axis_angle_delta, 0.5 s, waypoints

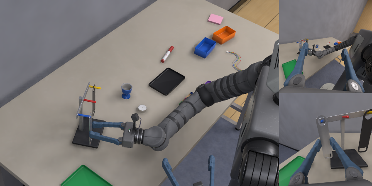R 640 55 927, 98 21 -1, 21 -98 0, 32. L 245 278 1208, 43 -90 -7, -90 -43 3, 124. Camera 220 1059 2233, 17 -69 -71, -94 -32 8

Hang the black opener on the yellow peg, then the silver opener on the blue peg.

right position: 3.0 0.4 -0.7; rotation: 0.13 0.57 0.81 0.2; gripper: 3.0
